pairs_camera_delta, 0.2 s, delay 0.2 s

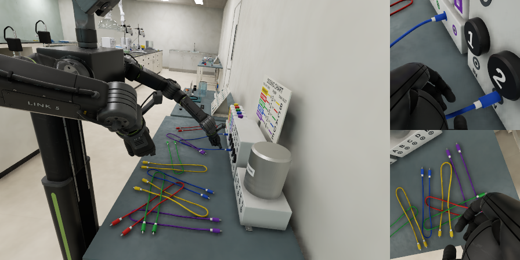R -136 22 567, -21 -11 97, 33 93 18, 11, tips 14 23 91, 15 56 92, 5 37 62, -8 34 55, -18 33 50. L 155 108 1202, 40 91 11, -6 14 -99, 11, tips 14 -23 91, 14 -56 92, 5 -36 62, -8 -34 55, -18 -33 50. Base. Camera 628, 9 -91 -41

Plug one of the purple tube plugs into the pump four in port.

R: position x=-1 y=-1 z=+0 rotation rx=-0.1 ry=+0.1 rz=-0.1 thumb thumb_x=+0 thumb_y=+0 thumb_z=+0 index index_x=+0 index_y=-1 index_z=+0 middle middle_x=+0 middle_y=+0 middle_z=+0 ring ring_x=-1 ring_y=+0 ring_z=+0 little little_x=+0 little_y=+0 little_z=+1 | L: position x=-83 y=-54 z=+27 rotation rx=+3.2 ry=+12.3 rz=+5.4 grip=-1 thumb thumb_x=+0 thumb_y=-1 thumb_z=+0 index index_x=+0 index_y=+0 index_z=+0 middle middle_x=+0 middle_y=+0 middle_z=-1 little little_x=+0 little_y=+0 little_z=+0 | base forward=+0 left=+0 turn_left=+0.0
